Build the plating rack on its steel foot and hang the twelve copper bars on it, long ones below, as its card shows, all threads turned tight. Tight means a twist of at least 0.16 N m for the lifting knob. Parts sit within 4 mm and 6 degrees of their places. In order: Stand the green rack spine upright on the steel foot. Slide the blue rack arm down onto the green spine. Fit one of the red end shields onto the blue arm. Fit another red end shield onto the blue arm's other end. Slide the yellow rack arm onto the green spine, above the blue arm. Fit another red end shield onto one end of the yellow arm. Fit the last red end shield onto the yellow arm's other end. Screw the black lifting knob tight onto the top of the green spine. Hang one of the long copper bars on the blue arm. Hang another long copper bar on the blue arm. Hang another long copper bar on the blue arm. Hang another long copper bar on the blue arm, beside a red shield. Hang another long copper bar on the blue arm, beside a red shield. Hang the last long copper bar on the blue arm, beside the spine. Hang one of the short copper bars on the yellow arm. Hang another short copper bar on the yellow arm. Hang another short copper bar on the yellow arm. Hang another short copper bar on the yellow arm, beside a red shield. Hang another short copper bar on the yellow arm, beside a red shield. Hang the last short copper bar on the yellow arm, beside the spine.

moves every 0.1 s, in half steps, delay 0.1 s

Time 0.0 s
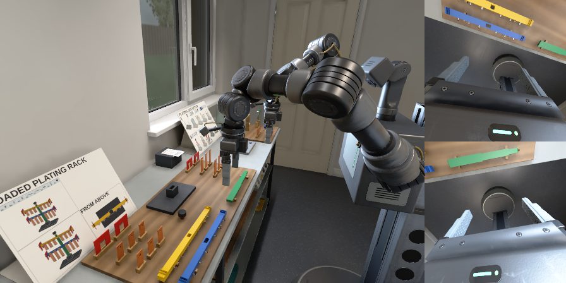C521 R566597510500600500530500595110e624502540 L518596422500600500530500595110e566522382

hold
R500496500 L500496500
R500490500e500490500 L500490500e500490500
R500478500e500478500 L500478500e500478500
R500468500e498466500 L502466500e500466500
R502458500e500458500 L502458500e500458500
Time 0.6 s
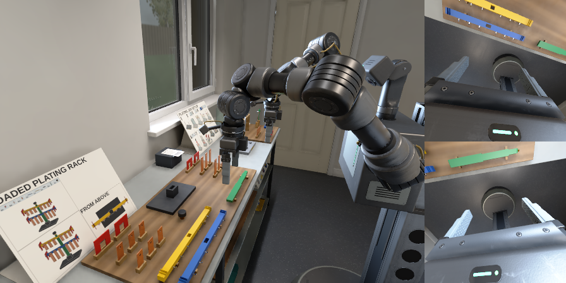C521 R566595510500600500530500595110e624501540 L518594422500600500530500595110e566520383

R502448500e502452500 L502448500e502452502
R500442500e506450500 L500442500e502448504
R500446500e504452500 L500446500e502450502
R500452500e500454500 L500452500e500454500
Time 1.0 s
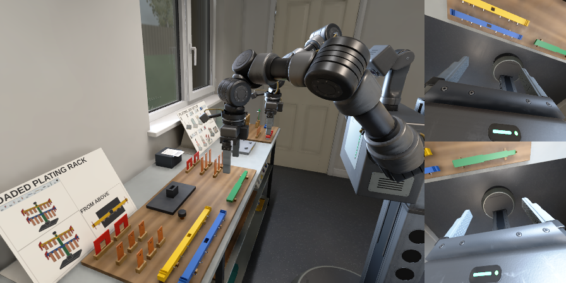C521 R566586510500600500530500595110e624492540 L518584422500600500530500595110e567511383

R502456500e500454500 L500456500e498456500
R500456500e500454500 L500456500e500454500
R500452500e500454500 L500452500e500452500
R500454500e500454500 L502454500e500454500
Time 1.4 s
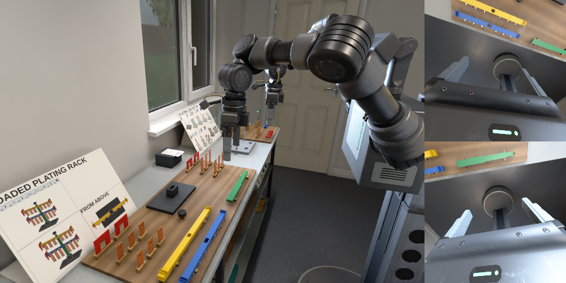C521 R566576510500600500530500595110e624483540 L518575422500600500530500595110e567502383

R502454500e500454500 L500454502e500454500
R502454502e500454500 L500454500e500454500
R500454500e500454500 L500454500e500454500
R500454500e500454500 L500454500e500454500
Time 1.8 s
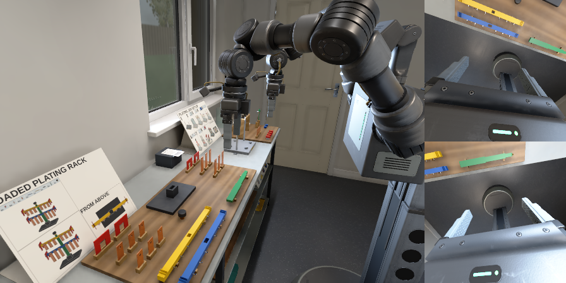C521 R566567510500600500530500595110e624474540 L518566422500600500530500595110e567493383

R500452500e500454500 L500452500e500454500
R500456500e500454500 L500454500e498456500
R500454500e500454500 L502454500e500454500
R500456500e500454500 L500456500e500454500
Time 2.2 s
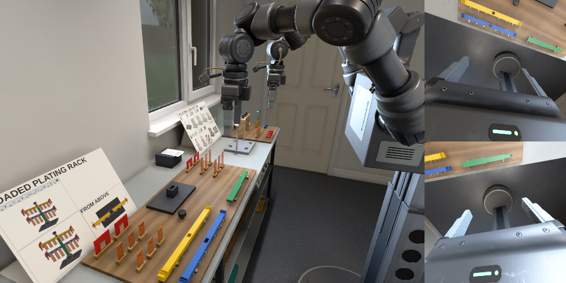C521 R566558510500600500530500595110e624465540 L518557422500600500530500595110e567484383

R500454500e500454500 L500456500e500454500
R502454500e500454500 L500454502e498454500
R502454500e500454500 L500454502e500454500
R500456500e500454500 L500454500e500454500
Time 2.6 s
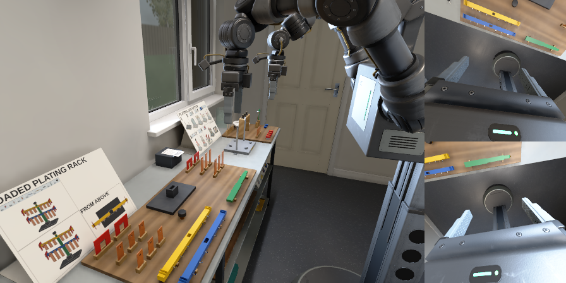C521 R566549510500600500530500595110e624456540 L518548422500600500530500595110e567475383

R500462502e496458502 L502460500e498458496
R500472500e494462502 L502470500e496464494
R500482500e496476502 L500484500e496478496
hold
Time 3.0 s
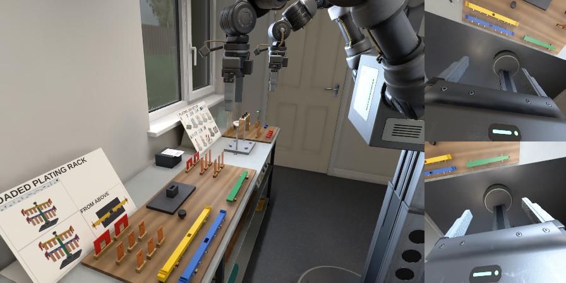C521 R566542510500600500530500595110e624447540 L518540423500600500530500596110e566467383

hold
hold
hold
hold
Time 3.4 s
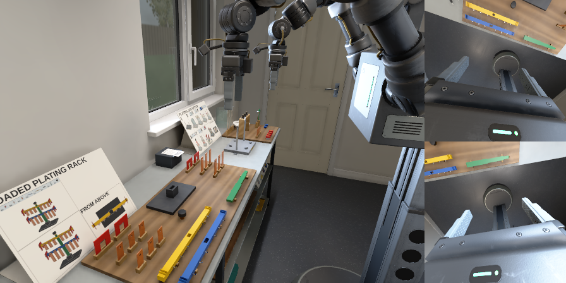C521 R566541510500600500530500595110e623446540 L518540422500600500530500595110e566466382

B502500500
B511500500
B525500500
B538500500
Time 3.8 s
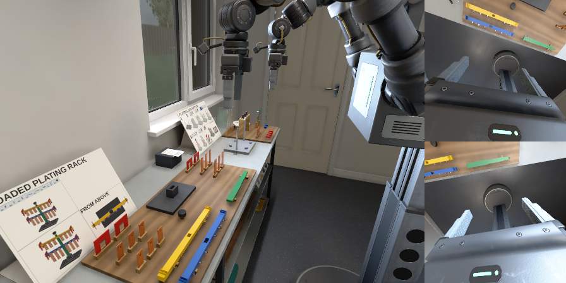C521 R565540510500600500530500595110e622446540 L516539423499600500530500595110e564466383

B549500500
B556500500
B560500500
B558500500
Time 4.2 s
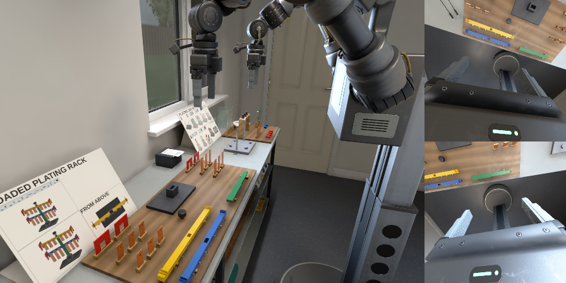C521 R542541517500600500530500595110e603446546 L494540430500600500530500595110e546466389

B552500500
B543500500
B530500500
B517500500
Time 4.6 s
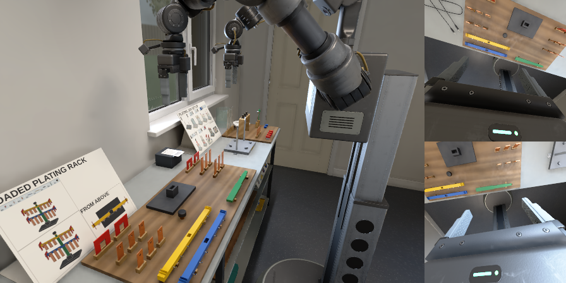C521 R522541524501600500530500595110e582446553 L474540436500600500530500595110e524466395

hold
hold
hold
hold
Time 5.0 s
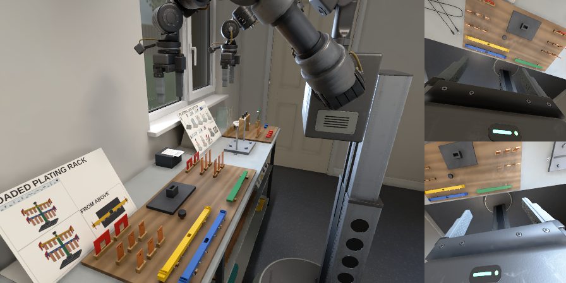C521 R521541524500600500530500595110e578446554 L472539437500600500530500595110e520466397

hold
L496504504500500500460
L506514508500506500460
L518528516500512500460
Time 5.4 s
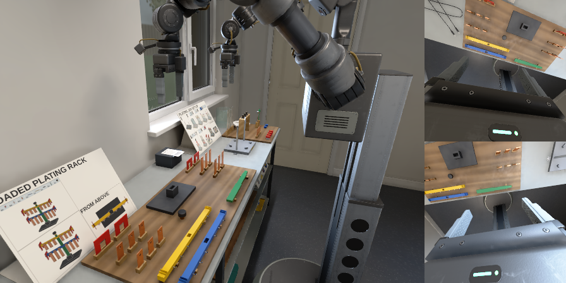C521 R520541524500600500530500595110e578446554 L472540437500600500530500595110e520466397

L532554528500522500460
L542576542500532502460
L546594550500538502465
L546598554500540502500e470532514
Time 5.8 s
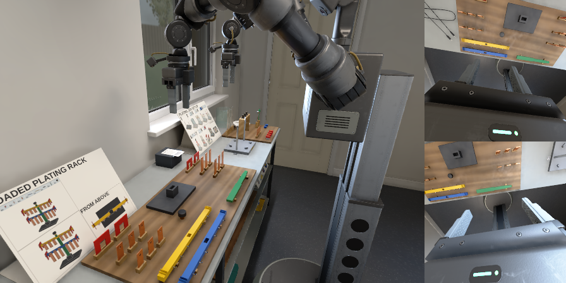C521 R521541524500600500530500595110e578446554 L479552443499600500545501589057e518470395

L548596554500540500500
L552594554500540500500e460546530
L552596554500542500500e454562534
L550596554500542502500
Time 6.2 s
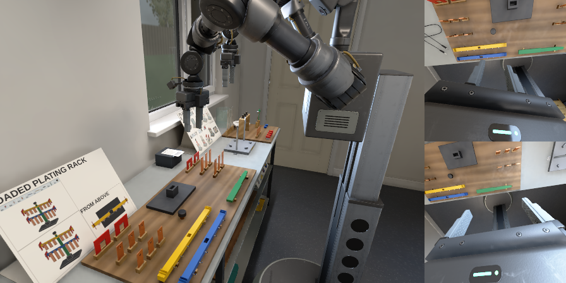C521 R521541524500600500530500595110e578446554 L488571454498600499568502573044e511477399

L550596554500540502500
L550592556498540500500
L552590558498540500500
L552592562496540500500
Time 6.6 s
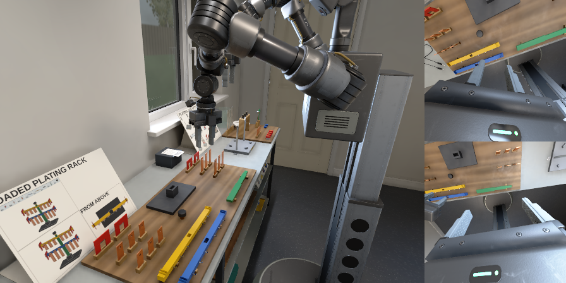C521 R520541524500600500530500595110e578446554 L498589464498600498585503552044e503488410

L552590560496540500500e479556596
L552590562496540498500e487558604
L554586562496540498500
L554588564494540498500
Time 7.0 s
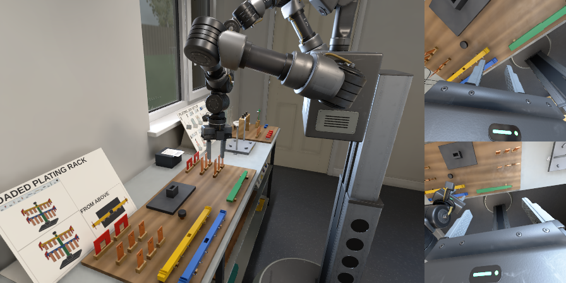C521 R521541524500600500530500595110e578446554 L508607476498600496596503527044e498499429

L554584564494540500500
L555584566492540500500
L555582566492540500500
L555582568492540498500
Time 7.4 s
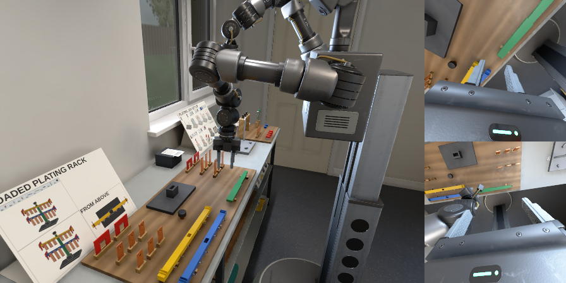C521 R521541524500600500530500595110e578446554 L518624489497600492600503500044e499513450

L555578566492538498500e537596586
L550572564490536498500e541600574
L544562556492530500500e540600558
L536550546494524500500e538572548
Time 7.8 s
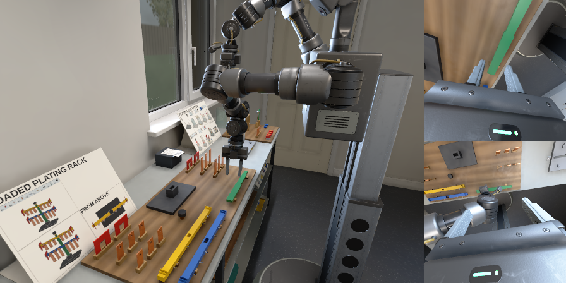C521 R521541524500600500530500595110e578446554 L529639502496599486597501474044e507531468

L526536532496518500500
L518526520498512500500
L508512510500506500500
L504504504500502500500
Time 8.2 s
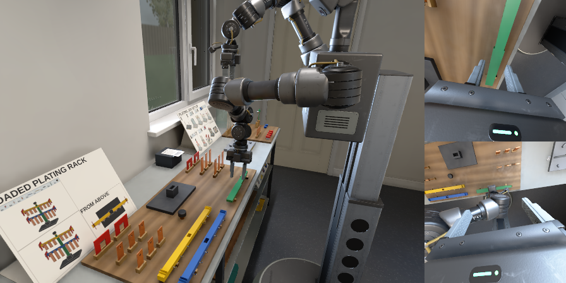C521 R521541524500600500530500595110e578446554 L533646508494599484593500464044e513542476

hold
hold
hold
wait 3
L500518496
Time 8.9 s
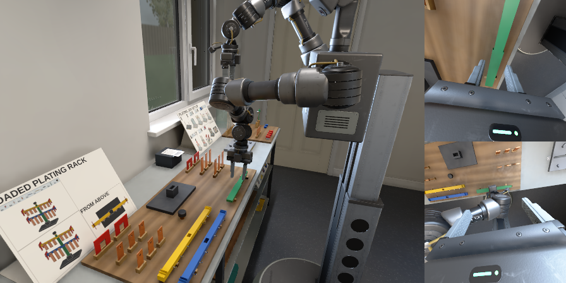C521 R521541524500600500530500595110e578446554 L534646508494599484593500463044e514542477

L500536492e502538490
L500554488e504558484
L498558488e506558484
L498550490e508548488
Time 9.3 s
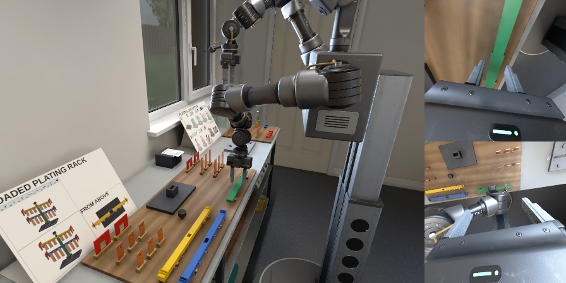C521 R521541524500600500530500595110e578446554 L533654507494599484593499463044e514548475

L498534494e506536490
L500518496
hold
L500500500
